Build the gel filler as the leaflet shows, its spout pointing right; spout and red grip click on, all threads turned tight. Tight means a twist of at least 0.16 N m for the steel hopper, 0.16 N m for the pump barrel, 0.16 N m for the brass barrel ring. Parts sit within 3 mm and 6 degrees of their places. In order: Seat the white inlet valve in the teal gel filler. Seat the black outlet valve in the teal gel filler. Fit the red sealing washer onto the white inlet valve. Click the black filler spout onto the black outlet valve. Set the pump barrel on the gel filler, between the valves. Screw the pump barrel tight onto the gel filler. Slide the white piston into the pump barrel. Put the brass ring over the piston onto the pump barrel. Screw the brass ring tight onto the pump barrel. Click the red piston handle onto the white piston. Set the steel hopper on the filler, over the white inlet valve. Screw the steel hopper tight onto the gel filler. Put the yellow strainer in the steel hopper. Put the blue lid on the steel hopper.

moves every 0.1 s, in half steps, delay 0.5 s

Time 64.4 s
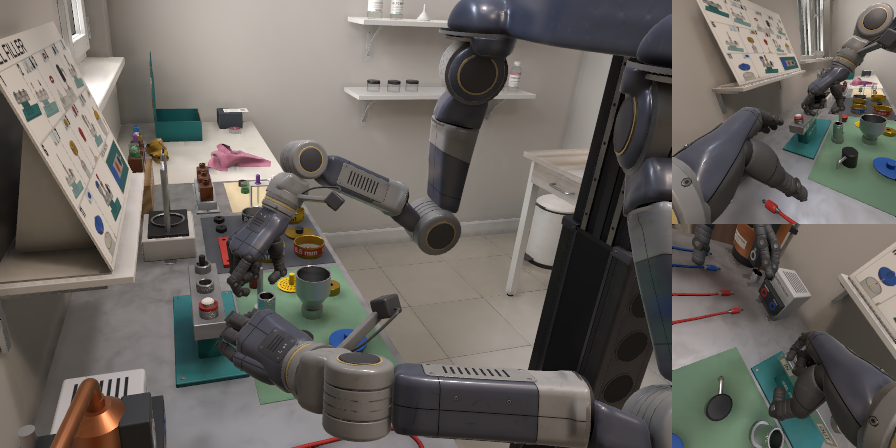C524 R473619443499600500436500423027t516517606i517576608m506544574r490540566l478539560e551604487 L484612395494574567582542461096t515512623i521394624m504394625r487393622l472396602e584589339

R521506506500464500500e485496512
R521508506500464500500
R521508506500464500500
R521508506500462498500
R521508506500462498500
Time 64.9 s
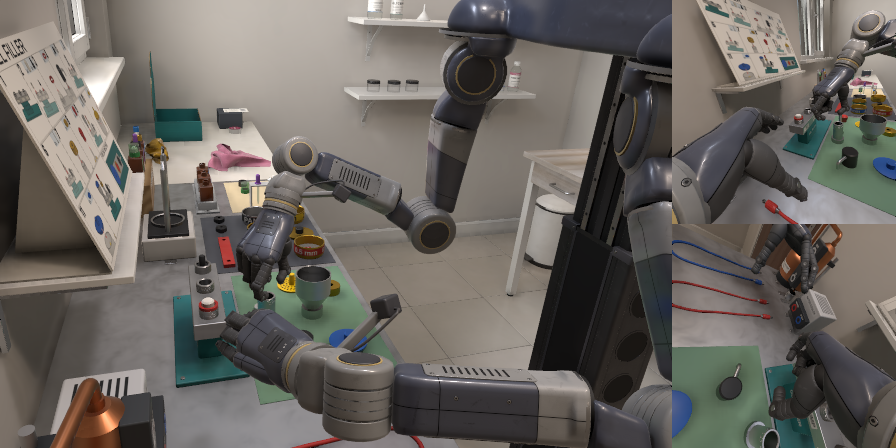C524 R478621445500600500471500404027t516517606i517576608m506544574r490540566l478539560e549604487 L484612395494574567582542461096t515512623i521394624m504394625r487393622l472396602e584589339

R519510506500464500500
R517510506500464500500
R519512504500462500500
R519514504500462500500
R517514504500464500500
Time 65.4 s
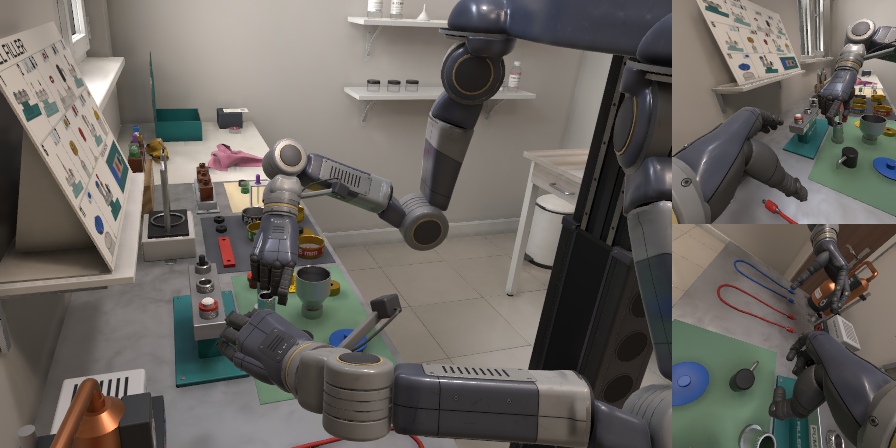C524 R484623446500600500506500400027t516517606i517576608m506544574r490540566l478539560e545603490 L484612395494574567582542461096t515512623i521394624m504394625r487393622l472396602e584589339

R515516504500468500500
R512518503500470500500
R508520503500476500500
R506520503500486500500
R506516503500492500500
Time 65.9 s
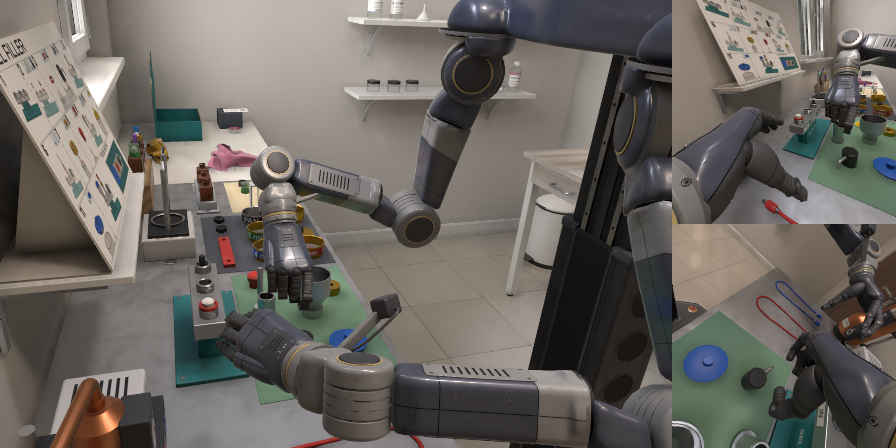C524 R488626447500600500538500407027t516517606i517576608m506544574r490540566l478539560e542602490 L484612395494574567582542461096t515512623i521394624m504394625r487393622l472396602e584589339

R504508502
hold
hold
hold
Rt500498504i499504505m500500504
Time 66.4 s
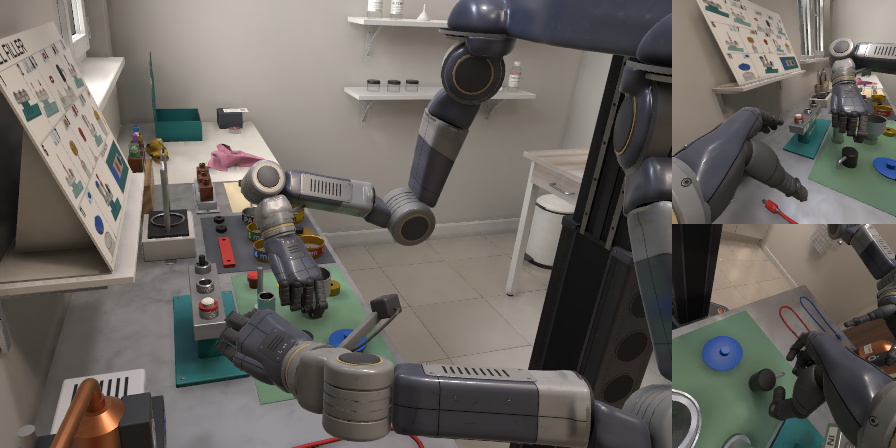C524 R490632448500600500559500419027t516517606i517576608m506544574r490540566l478539560e540601491 L484612395494574567582542461096t515512623i521394624m504394625r487393622l472396602e584589339

Rt503491512i501513514m499504522
Rt501481517i502523516m498528544
Rt498476512i505524509m499552544
Rt498481505i506512503m500556527
Rt498489500i505506500m502538508
Rt499495499i503502500m502517500
hold
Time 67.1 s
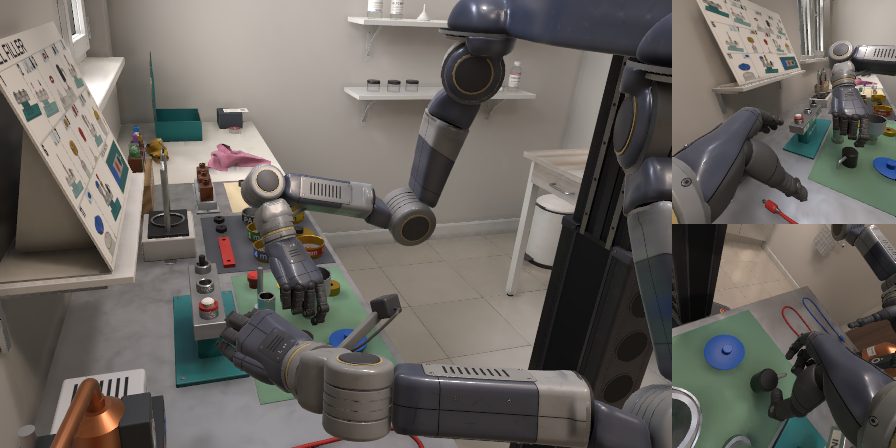C524 R491633448500600500561500420038t518512615i516585619m506544588r490540566l478539560e540601491 L484612395494574567582542461096t515512623i521394624m504394625r487393622l472396602e584589339

hold
hold
hold
hold
hold
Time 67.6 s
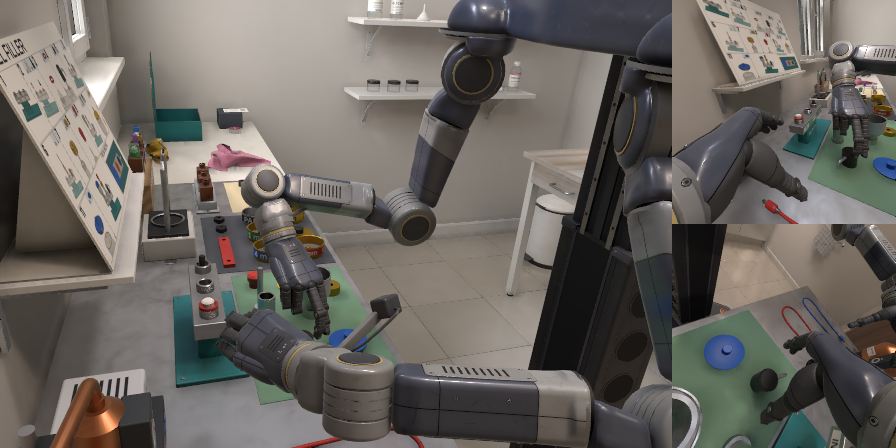C524 R491633448500600500561500420096t515488623i523604625m506606625r490540566l478539560e540601491 L484612395494574567582542461096t515512623i521394624m504394625r487393622l472396602e584589339

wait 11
R502514500t500510501i500496500m500494500
R502530500t500517501i500489500m500487500
R502540500t500515501m500487500
R500544500t500507500i501494498m500489500
R500538500t500502500i501499499
R502528500t500504500i500499500m500498500
R502514502t500501500i500497500m500499500
Rm500499500
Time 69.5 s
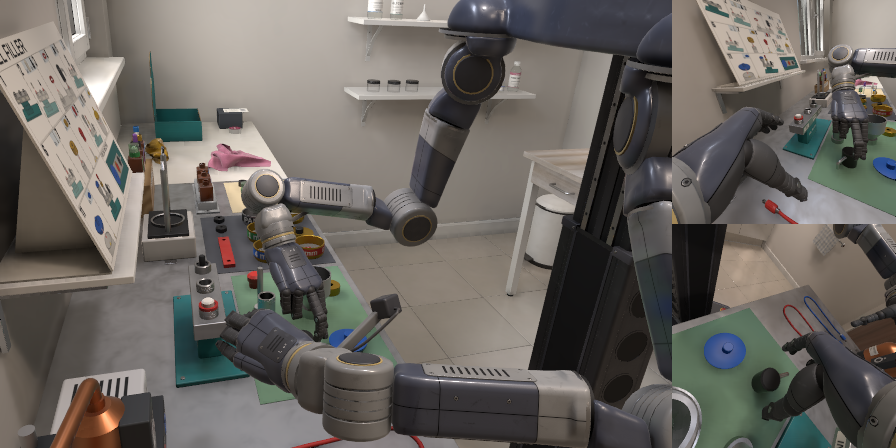C524 R491636448500600500561500420087t515497624i523598627m507600625r490540566l478539560e541602491 L484612395494574567582542461096t515512623i521394624m504394625r488393622l472396602e584589339

hold
hold
Rt500506500i500493500m500495500
hold
Rt500506500i500494500m500495500
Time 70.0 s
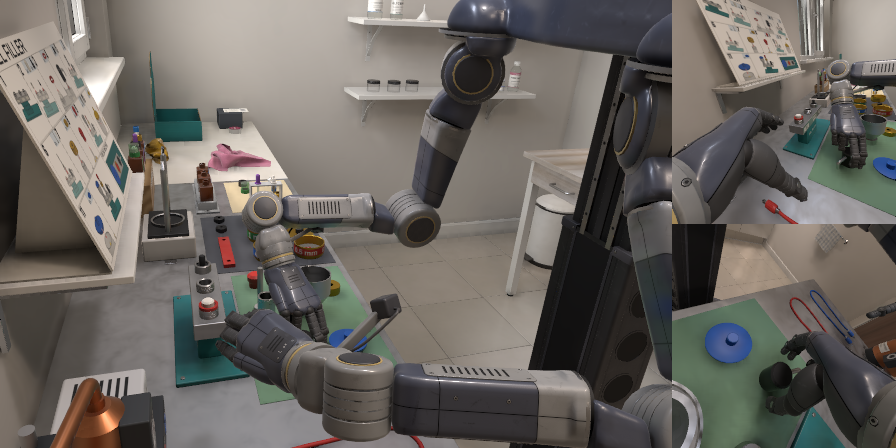C524 R491645447500600500561500420069t515506624i524591625m507590625r490540566l478539560e542602490 L484612395494574567582542461096t515512623i521394624m504394625r487393622l472396602e584589339

Rt500505500i500494500m500495500
Rt500504500i500495500m500495500
Rt500504500i500495500m500495500
Rt500504500i500495500m500495500
Rt500504500i500495500m500495500
Rt500504500i500496500m500495500
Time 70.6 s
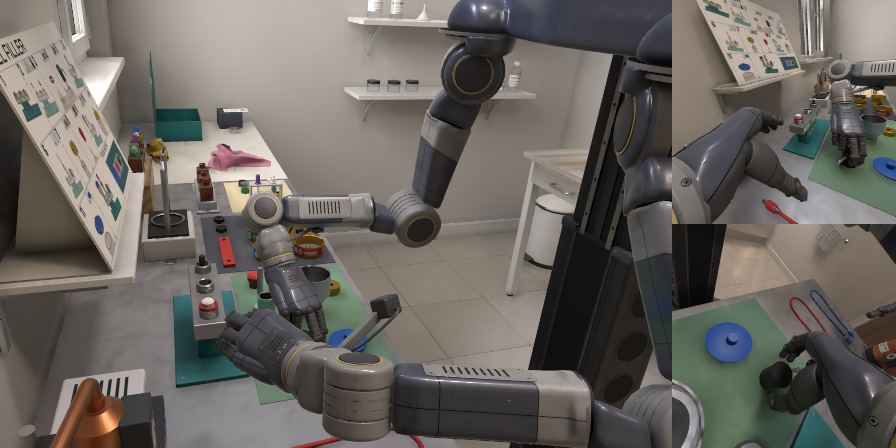C524 R491645448500600500561500420057t515511624i524582625m506584625r490540566l478539560e542602491 L484612395494574567582542461096t515512623i521394624m504394625r487393622l472396602e584589339

Rt500503500i500496500m500495500
Rt500504500i500496500m500495500
Ri500496500m500495500
Rt500501500i500501500m500499500
Rt500510498i499497499m500496498r500500499l500500499
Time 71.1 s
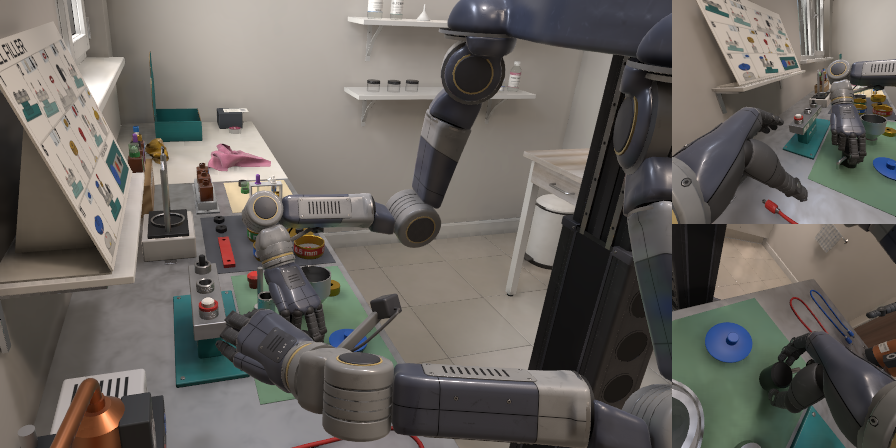C524 R491645448500600500561500420044t515517624i524575625m506577625r490540566l478539560e542602491 L484612395494574567582542461096t515512623i521394624m504394625r488393622l472396602e584589339

Rt501520495i499492498m500492497r500500497l501500497
Rt501519496
R502492500500502500500i499491499m500491498r500500497l501501497
R500476500r500500497l501501497
R496464504500508500500
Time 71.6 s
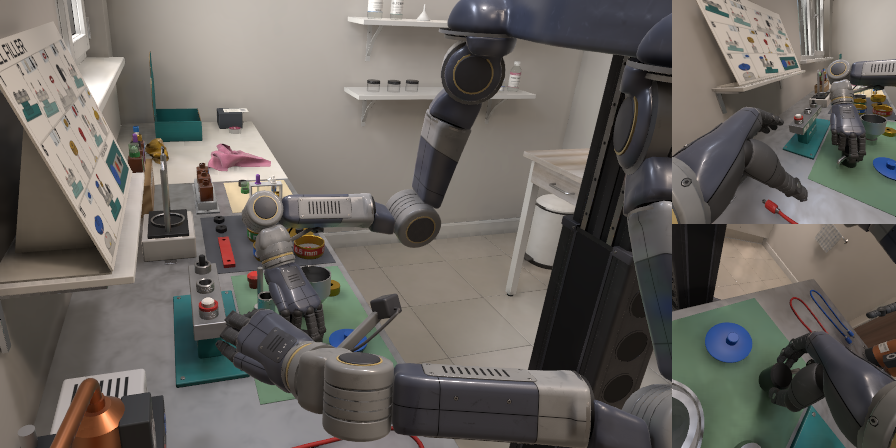C524 R491645448500600500561500420038t515518624i524572625m506572626r490540566l478539560e542602491 L484612395494574567582542461096t515512623i521394624m504394625r487393622l472396602e584589339

R491458509500518500500i499490498m499491497r500500497l500500498
R485462510500528500500t501520495i499489497m499489496r500500497l500500498
R485468510500534500500t502523495i498488497m499488496l500500498
R485472510500536500500t502525494i498487497m500488496r500501498l500501498
R483474512500536500500i498488497r500501498
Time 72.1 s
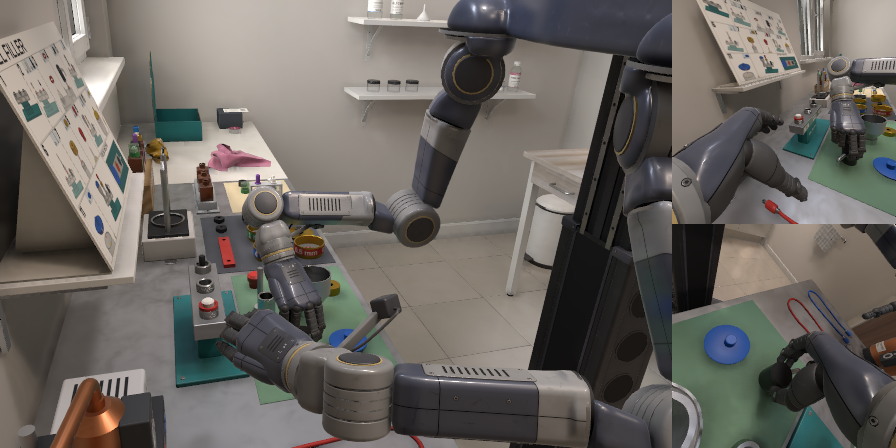C524 R490642448500600500559500419035t515521624i524571626m507571625r490540561l479540555e542602491 L484612395494574567582542461096t515512623i521394624m504394625r487393622l472396602e584589339

R481474512498536500500t502525493
R483476510498536500500r499501499l500501499
R483476512500538500500
R481478512500538500500
R481478512500536502500r500502499
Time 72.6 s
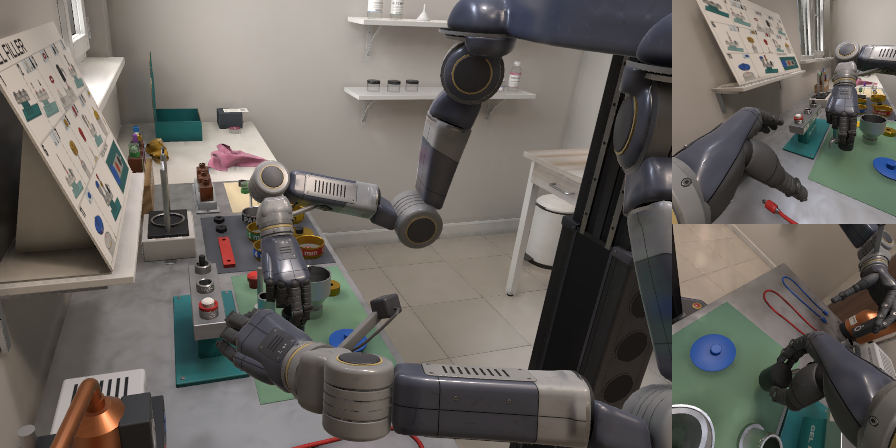C524 R486632450500600500533500406034t515521624i524571625m506571625r490541558l479540552e543602490 L484612395494574567582542461096t515512623i521394624m504394625r487393622l472396602e584589339

R481478512500536502500
R481478512500536500500
R479478512500536500500
R479480512500536500500
R479480512500538500500
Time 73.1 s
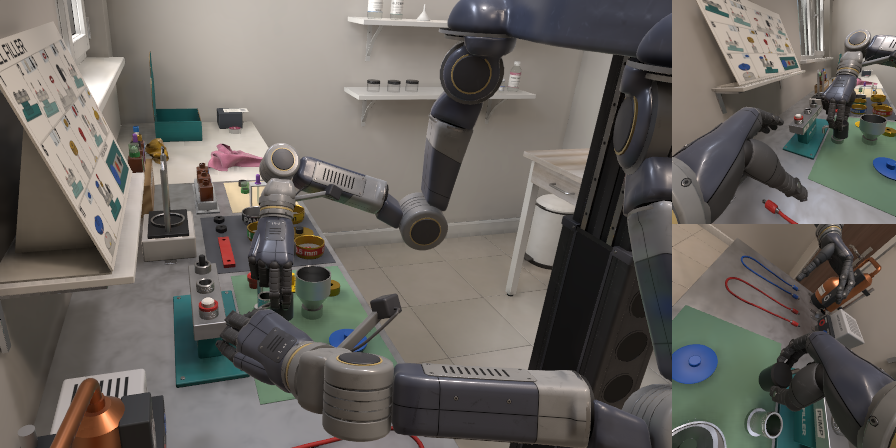C524 R480626453500600499498499400034t515521624i524571625m506571625r490542557l478541551e546603490 L484612395494574567582542461096t515512623i521394624m504394625r487393622l472396602e584589339

R479480514500538502500
R481480514500536502500
R481480512500536500500
R479480512498536500500
R477480513498536502500
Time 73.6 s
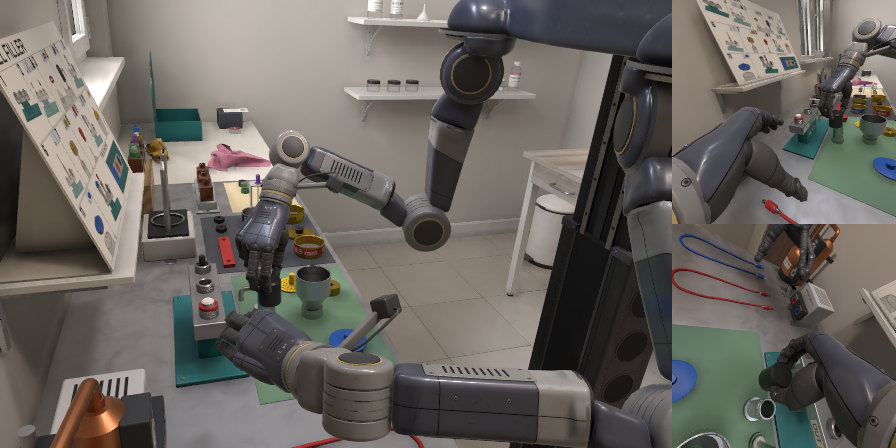C524 R474620457500600499460499408034t515521624i524571625m506571625r490543556l478541551e548603489 L484612395494574567582542461096t515512623i521394624m504394625r487393622l472396602e584589339

R477482513500536502500
R479482514500536500500
R479482514500536500500
R477482513500538500500
R477482513500538500500
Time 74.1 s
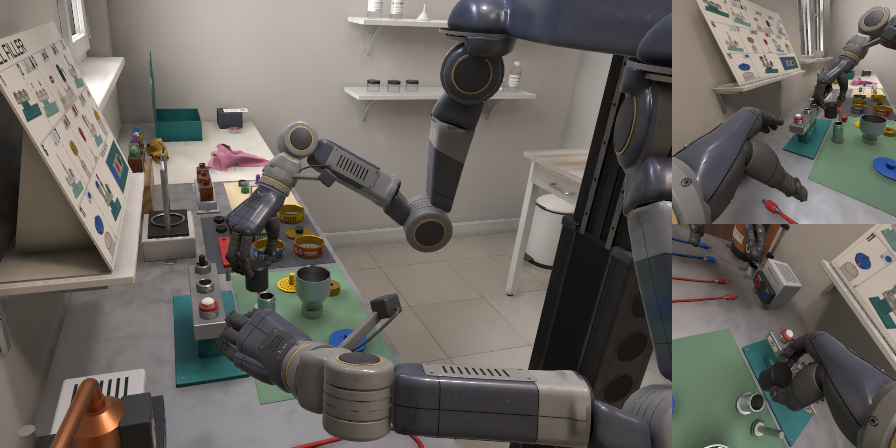C524 R468615460499600499433498426034t515521624i524571625m506571625r490543556l478541551e549603488 L484612395494574567582542461096t515512623i521394624m504394625r487393622l472396602e584589339

R479482514500536502500
R479482514500536502500
R478484515500536500500
R475486513500536500500
R476486515500538500500
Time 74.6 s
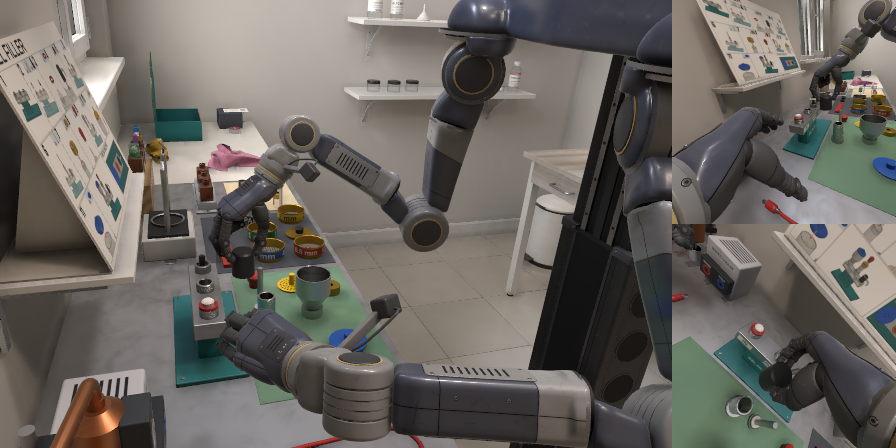C524 R461611464499600499411499454034t515521624i524571625m506571625r490543556l478541551e547603488 L484612395494574567582542461096t515512623i521394624m504394625r487393622l472396602e584589339

R478484515500538500500
R478486515500536500500e468490504
R476488515500536502500
R474490517500538502500
R476490515500536500500
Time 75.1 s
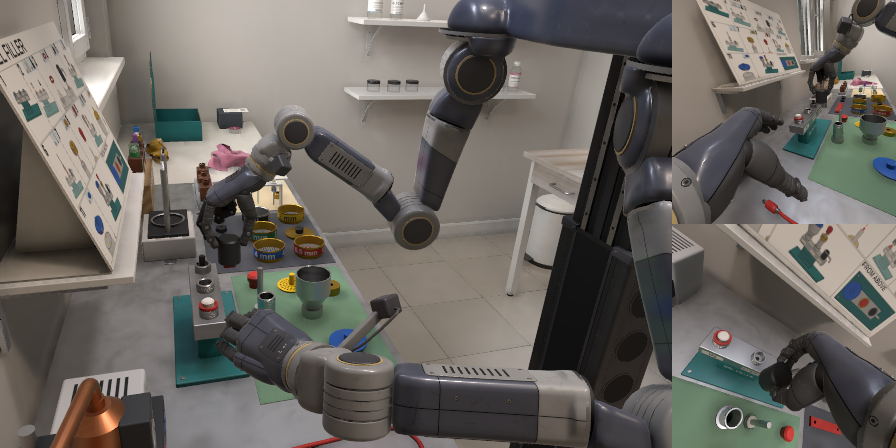C524 R454607467498600499401498487034t515521624i524571625m506571625r490543556l478541551e542602488 L484612395494574567582542461096t515512623i521394624m504394625r487393622l472396602e584589339

R474494515500532500500
R474500517500528500500
R478508515500522500500t501524493
R485518510500512500500
R493516507500506502500
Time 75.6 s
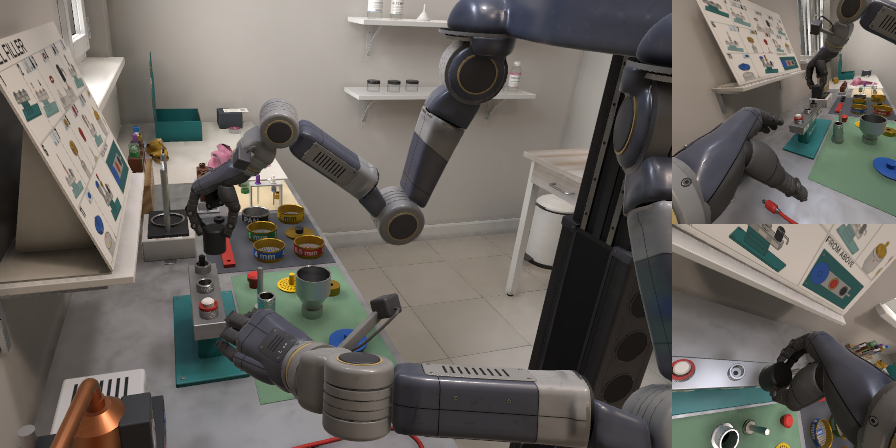C524 R447604472498600500403498523034t515521624i524571625m506571625r490543556l478541551e534600488 L484612395494574567582542461096t515512623i521394624m504394625r488393622l472396602e584589339

R498508504
hold
hold
R502504500502496500500
R502510500504492498500
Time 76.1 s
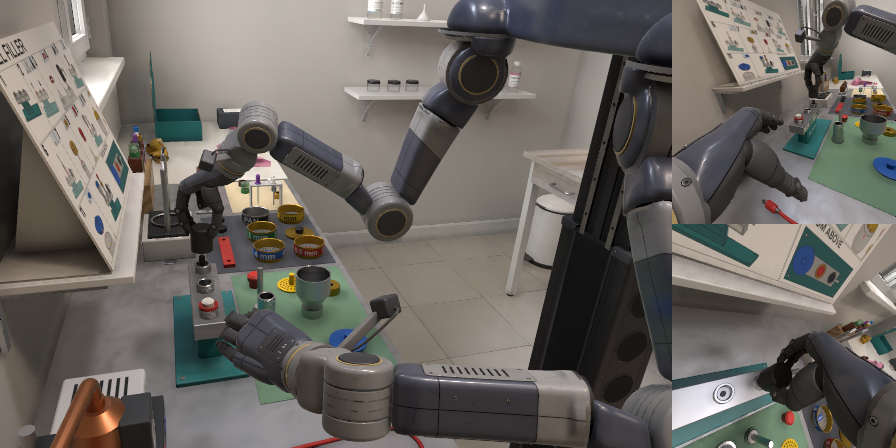C524 R441606475498600500410498543034t515521624i524571625m506571625r490543556l478541551e528597486 L484612395494574567582542461096t515512623i521394624m504394625r487393622l472396602e584589339

R502516500504490498500
R502520500504492500500
R502522500
R502522500500498500500
R502518500
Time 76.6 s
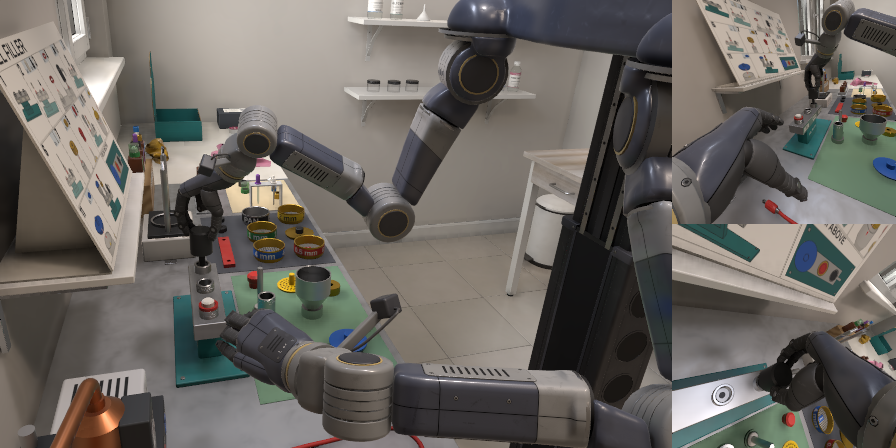C524 R441607475498600501409498541034t515521624i524571625m506571625r490543556l478541551e529598486 L484612395494574567582542461096t515512623i521394624m504394625r487393622l472396602e584589339

R502518502
R502520502
R504520500
R502510500
hold
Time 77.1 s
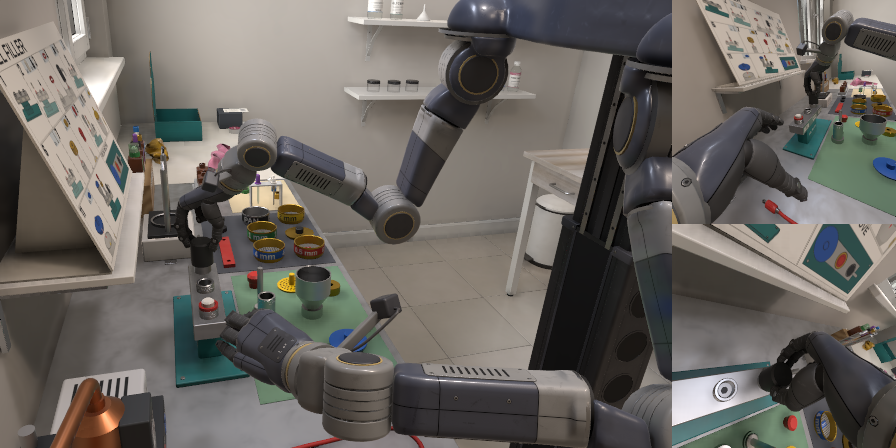C524 R440613475499600503407498536034t515521624i524571625m506571625r490543556l478541551e531599487 L484612395494574567582542461096t515512623i521394624m504394625r487393622l472396602e584589339

hold
Rt501518496i499490498m500491497
Rt500506499i500497499m500497499
Rt500499500i500501500m500501500
Rt500498500i500502500m500502500
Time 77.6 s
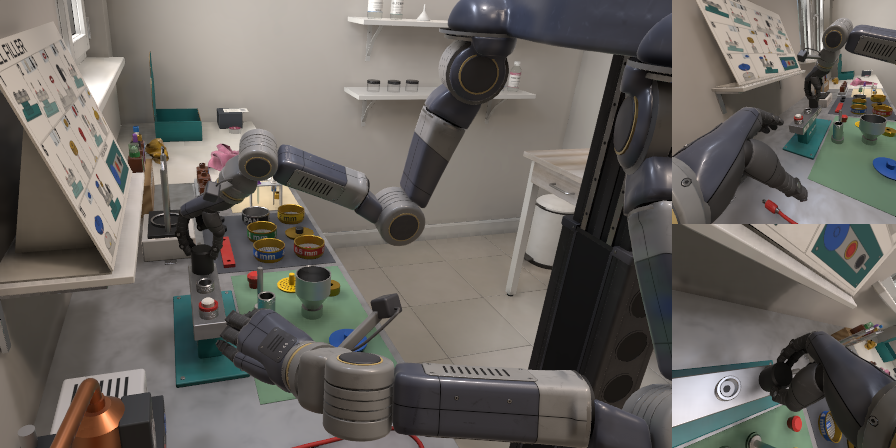C524 R441617475498600503407497536034t515521624i524571625m506571625r490543556l478541551e534600487 L484612395494574567582543461096t515512623i521394624m504394625r487393622l472396602e584589339

Rt500497500i500503500m500503500
Rt500497500i500504500m500504500
Rt500495500i500506500m500506500r500498503l500500503
Rr500497504l500499503
Rt500498500r500498507l501498506
Rr500500504l500499504
Rr500500503l500500503
R502486502r500500502l500500502
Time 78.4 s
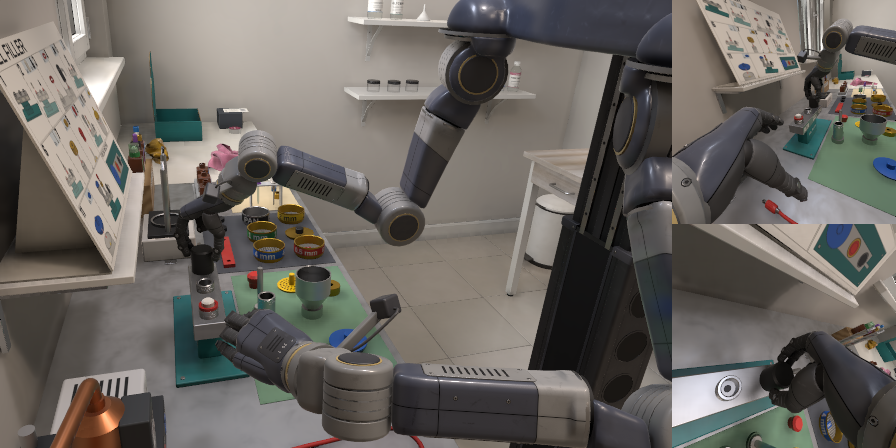C524 R440618475499600503407498536043t515517624i524575625m506575625r490543556l478541551e534600487 L484612395494574567582542461096t515512623i521394624m504394625r487393622l472396602e584589339

R502474502r500500502
R502470500r500500502
R502474500r500500502l501500501
R502484502
hold
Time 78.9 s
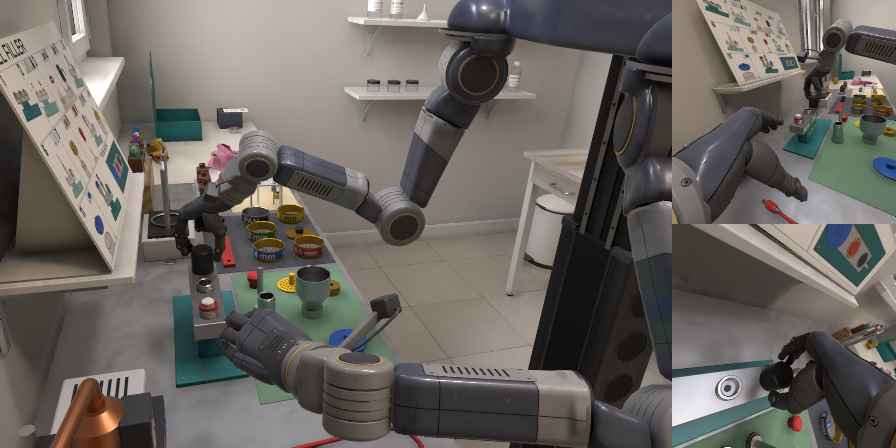C524 R441617475499600503407498536050t515514624i524579625m506579625r490541563l478540557e533600487 L484612395494574567582542461096t515512623i521394624m504394625r487393622l472396602e584589339

Rl500499501
hold
Rt500504500i500496500m500496500
Rt500505500i500495500m500495500
Rt500505500i500495500m500495500
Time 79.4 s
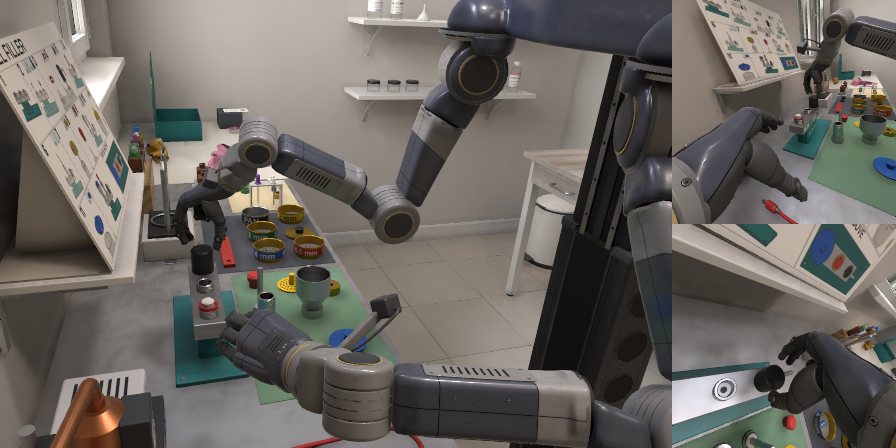C524 R441612475499600503407498536050t515514624i524579625m506579625r490541566l479540559e531599487 L484612395494574567582542461096t515512623i521394624m504394625r487393622l472396602e584589339

Rt500504500i500495500m500495500
Rt500504500i500495500m500495500
Ri500495500m500495500
Rt500504500i500495500m500495500
Ri500495500m500495500
Rt500504500i500495500m500495500
Rt500504500i500495500m500495500
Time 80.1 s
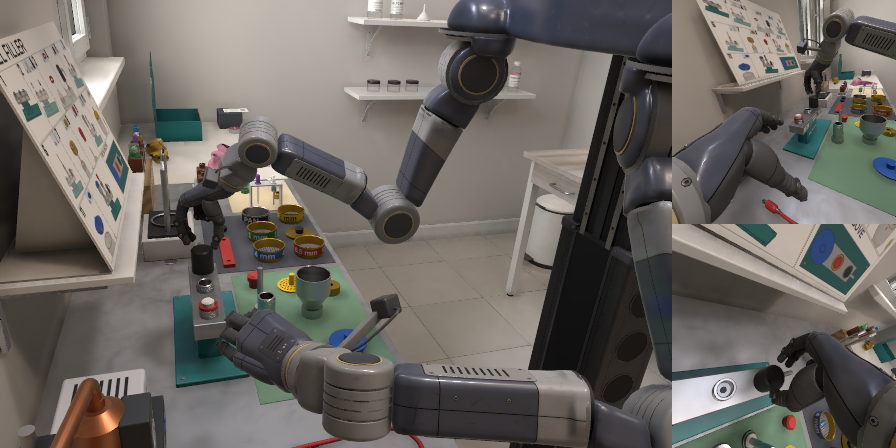C524 R441612475499600503407498536039t515519624i524573625m506573625r490541566l479539560e531599487 L484612395494574567582542461096t515512623i521394624m504394625r487393622l472396602e584589339

Rt500504500i500495500m500495500
Rt500504500i500495500m500495500
Rt500504500i500495500m500495500
Rt500504500i500495500m500495500
Rt500504500i499494500m500495500
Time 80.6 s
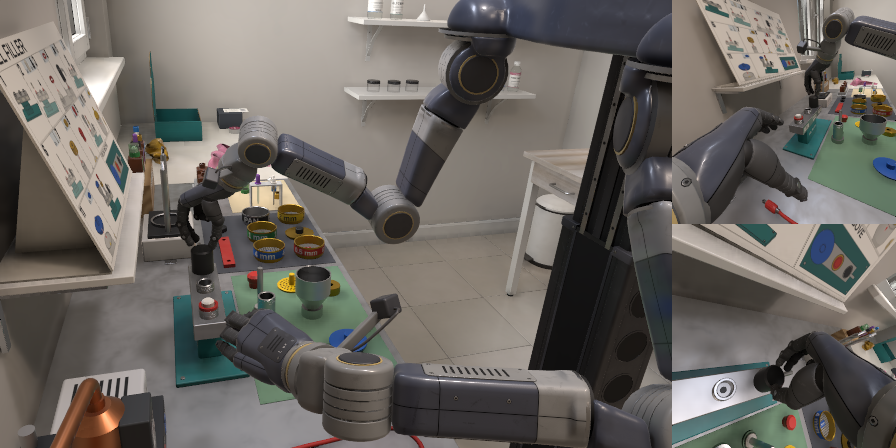C524 R441612475499600503407498536026t515524624i524565625m506566625r490541566l479539560e531599487 L484612395494574567582542461096t515512623i521394624m504394625r488393622l472396602e584589339

Rt500504500i499494500m500495500
Rt500504500i500494500m500495500
Rt500505500m500496500
Rt500505500
Rt500505500
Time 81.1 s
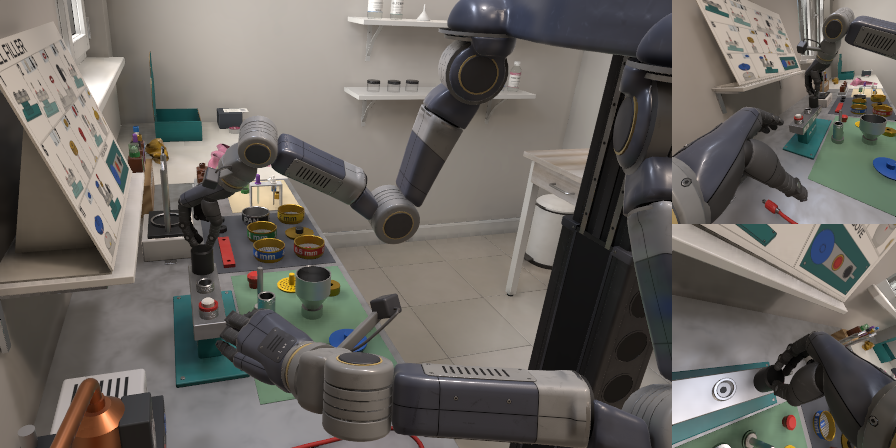C524 R441612475499600503407498536012t515530624i524558626m506558625r490541566l479539560e531599487 L484612395494574567582542461096t515512623i521394624m504394625r488393622l472396602e584589339

R502500500t500505500
R502510500t500505500
R502522500t500502499i499499499m500498499
R502526502t501507497i499496498m500496498r500500499l500501498
R502536502t502512495i498494497m500494496r500500497l501500497
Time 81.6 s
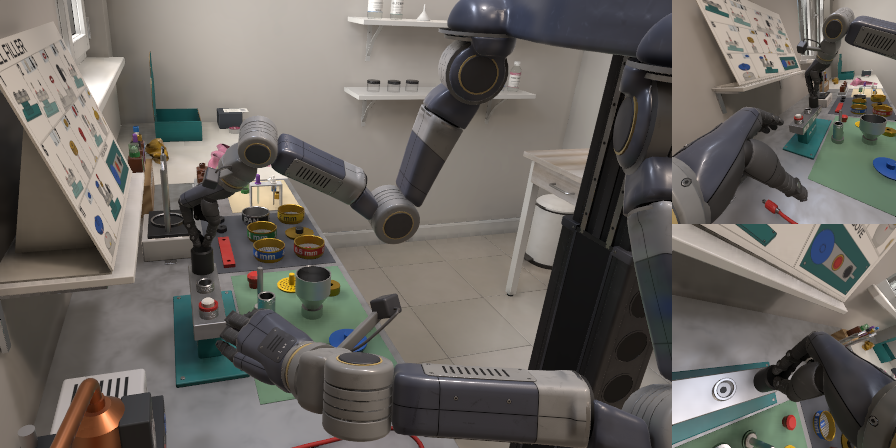C524 R441612475499600503407498536000t515537624i524550626m506551626r490541566l479539560e531599487 L484612395494574567582542461096t515512623i521394624m504394625r487393622l472396602e584589339

R502536504t502516494i498492497m499492496l501500497
R501532506r500500497l501501497
R499518506r500500497l501500497
R498504504l500500498
R500492504r500500497l500500498
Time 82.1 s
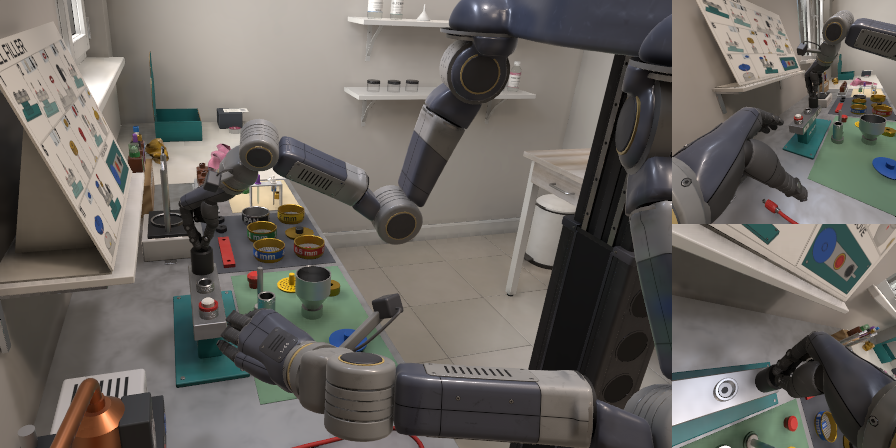C524 R441613475497600503407496536000t514541624i524550625m506550625r490541566l479539559e532599487 L485612395493574567581543461096t515512623i521394624m504394625r487393622l472396602e584589339

R500480504l500500498
R504478502r500501497l500501498
Rl500501498
Rr500501498
Rl500501499
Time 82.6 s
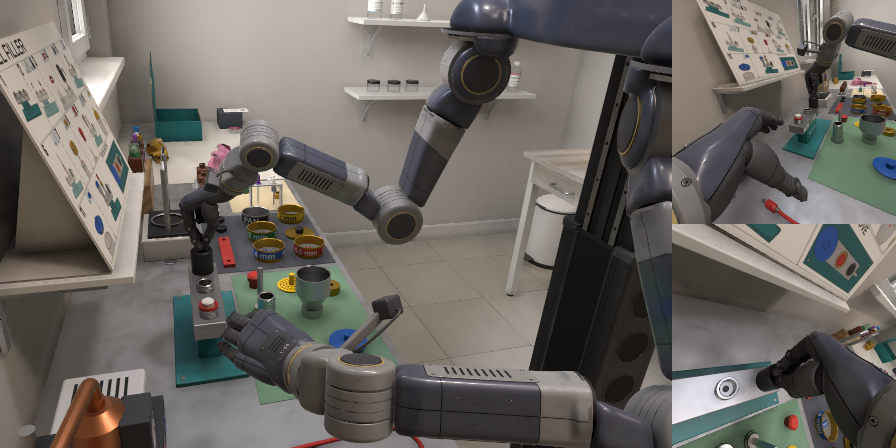C524 R441613475499600503407498536000t514543623i524548625m505548624r490540561l479539555e532599486 L484612395494574567582543461096t515512623i521394624m504394625r488393622l472396602e583589339

R502500502i498494497
R510492501500498500500t502504498i499502500m501502499r499500501l500500501
R520484498500494500500t501486501i501518502m501518501r500499502l501498503
R532484494500486500500t500473501i501526501m501522500r500499506l500499504
R541492491500478500500t500473502i500524500m501525501l500499504
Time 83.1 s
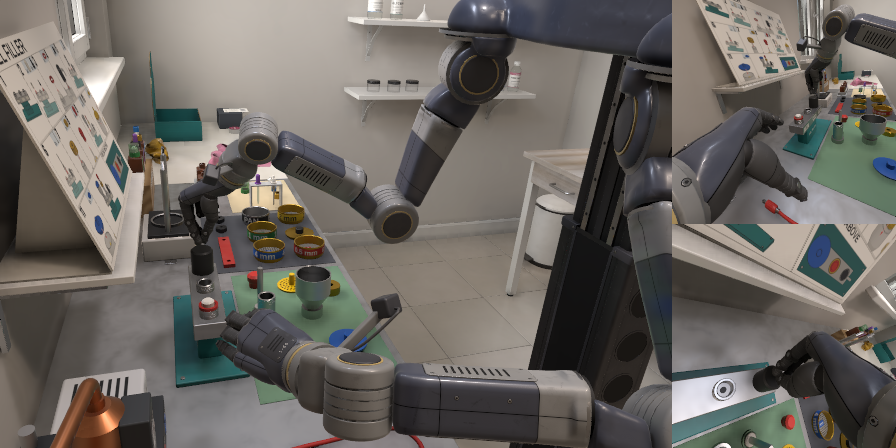C524 R441610475499600503407498536000t514543623i524548625m505549625r490541557l479541552e531598486 L484612395494574567582543461096t515512623i521394624m504394625r488393622l472396602e584589339

R549504490498470498500i499516499
R553510490498466498500t500493500r500500502
R555514490498466498500r500500502l500500502
R557518488498466498500r500500502
R553524488498466498500r500500502
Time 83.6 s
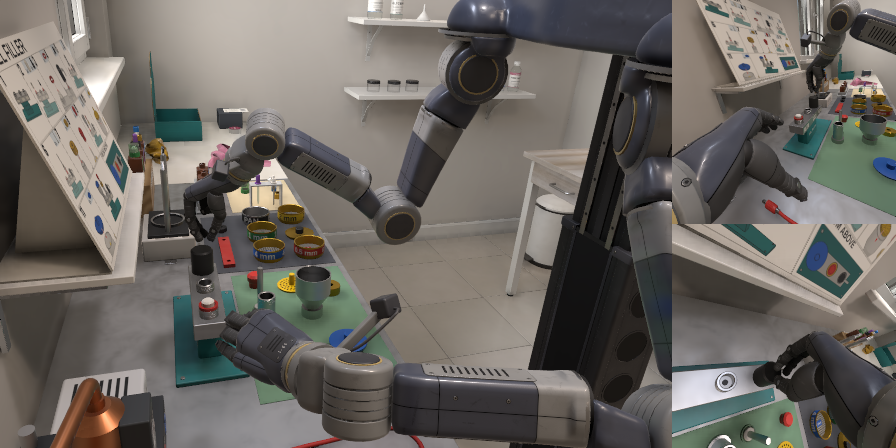C524 R445608474499600503405498531015t515532624i525563626m506563625r490540560l479540554e533599487 L484612395494574567582542461096t515512623i521394624m504394625r487393622l472396602e584589339

R551528490500466498500l501500501
R547532491500466498500l501500501
R542536493498466498500
R534536494498470498500l500500501
R524536495500476500500
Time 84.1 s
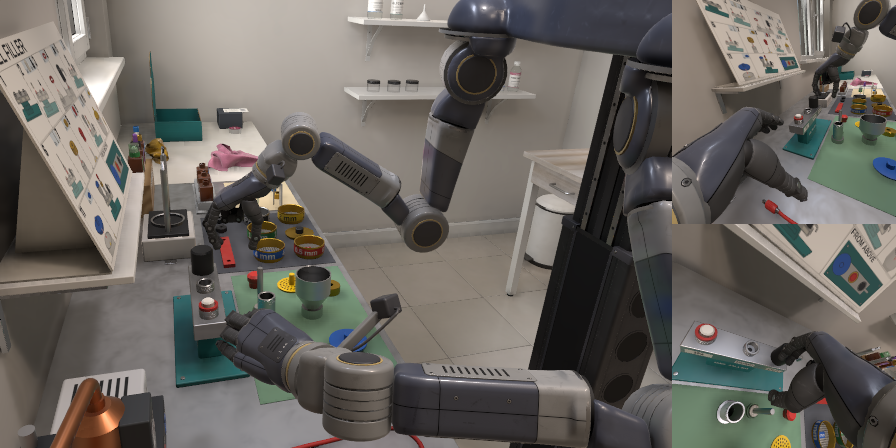C524 R459611471499600501400499501048t515515625i524579625m507578625r490540565l478539558e548603487 L484612395494574567582542461096t515512623i521394624m504394625r487393622l472396602e584589339

R514532498500486500500
R508528501500492500500
R506516501
hold
hold
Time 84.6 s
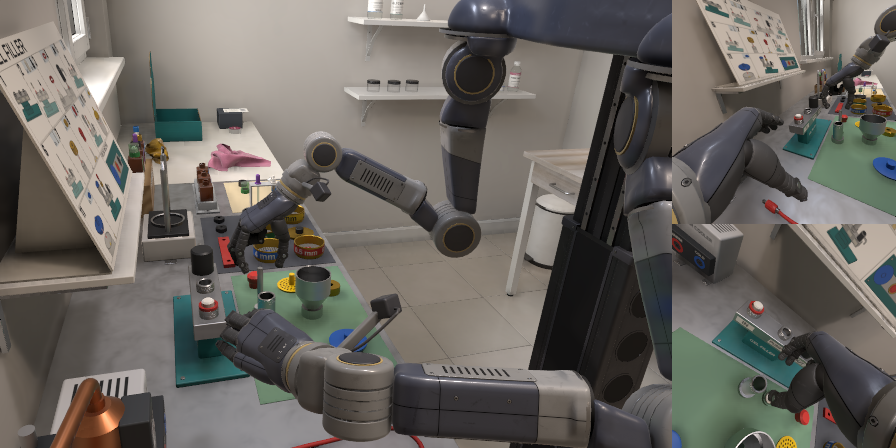C524 R471620468500600500405500469049t515515625i524579625m507578625r490540566l479539559e562604485 L484612395494574567582542461096t515512623i521394624m504394625r487393622l472396602e584589339

hold
R500510500
R500522500
R500532500
R498536500498502500500
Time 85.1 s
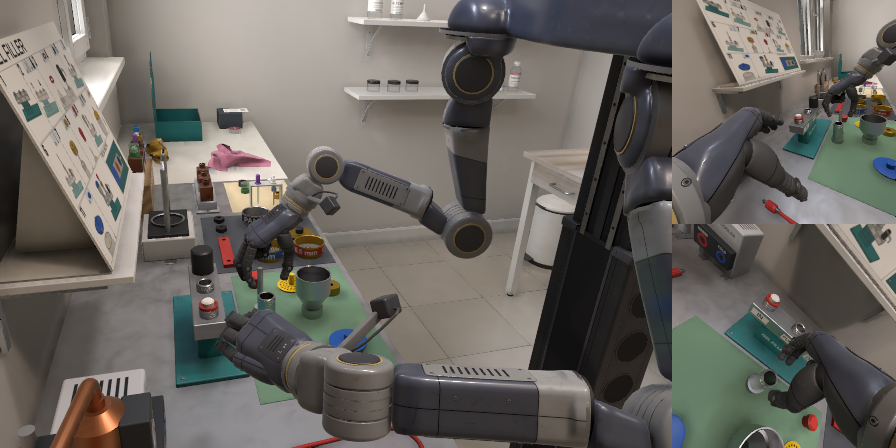C524 R473626468500600501408500462049t515515625i524579625m507578625r490540566l479539560e567604484 L484612395494574567582542461096t515512623i521394624m504394625r487393622l472396602e584589339

R500536502
R502532502
R502524500
R500518500
hold
R502502502
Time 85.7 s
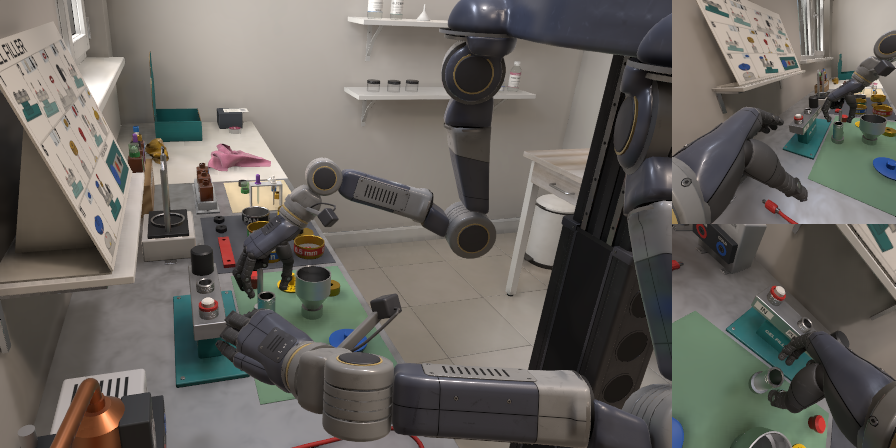C524 R472633468500600500407500463049t515515625i524579625m507578625r490540566l479539560e569604484 L484612395494574567582542461096t515512623i521394624m504394625r488393622l472396602e584589339

hold
hold
Rt500504500i500496500m500495500
Rt500505500i500495500
Rt500505500i500495500m500495500
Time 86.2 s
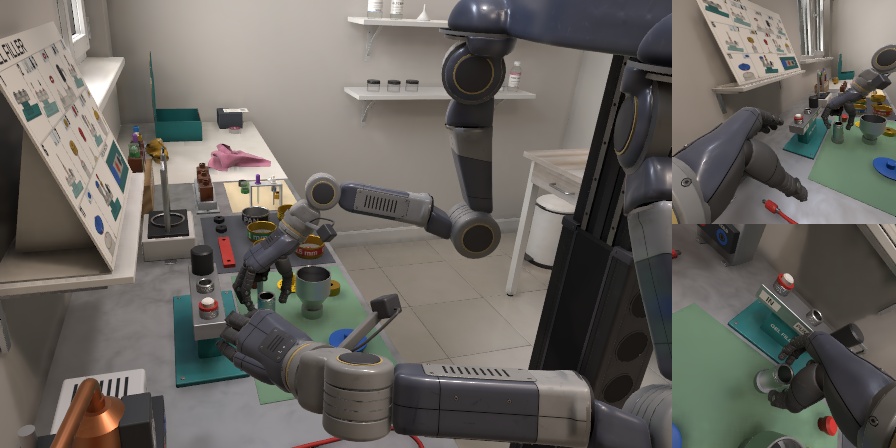C524 R472639468500600500407500463049t515515625i524579625m507578625r490540566l479539560e570604483 L484612395494574567582542461096t515512623i521394624m504394625r487393622l472396602e584589339

Rt500505500i500495500m500494500
Rt500504500i500495500m500495500
Rt500504500i500495500m500494500
Rt500505500i500495500m500494500
Rt500505500i500495500m500499500
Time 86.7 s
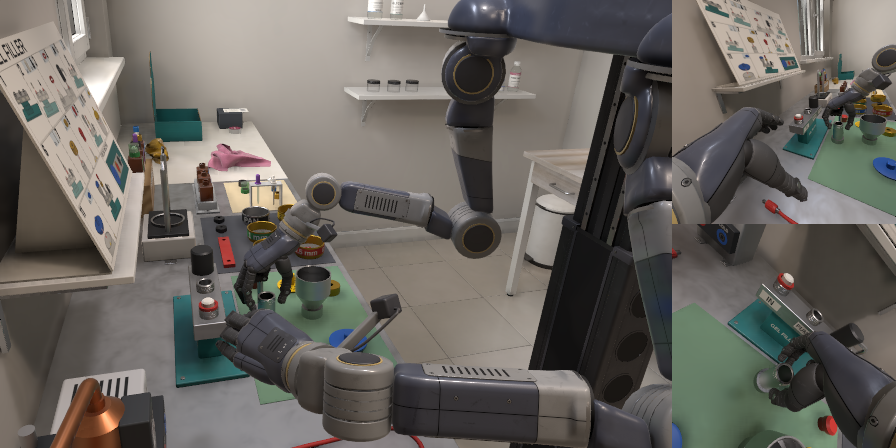C524 R472639468500600500407500463041t515518625i524575626m507574625r490540566l479539560e571604483 L484612395494574567582542461096t515512623i521394624m504394625r488393622l472396602e584589339

Rt500500499i500494500
Rt500506498i500497499m500495498
Rt501517496i499493498m499489497r500500498l500500498
Rt502523494i498491497m499488496r500500497l501500497
R502496502
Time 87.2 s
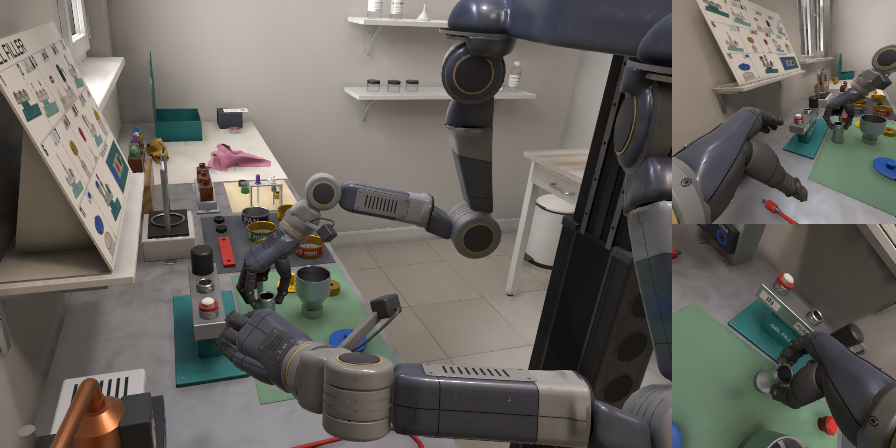C524 R472639468500600500407500463029t515524625i524568626m507568626r490540566l479539560e571604483 L484612395494574567582542461096t515512623i521394624m504394625r488393622l472396602e584589339

R500484500500498500500i498491497m500489496r500500497l501501497
R500470500500496500500t502523493i499490497m500488495r500500497
R498462500500488500500t502526492i499488497m500487495l500500498
R498460500500478500500t503528490i498487496m500486494r500500497l500500498
R496464500500470500500t503529490m499485494l500500498
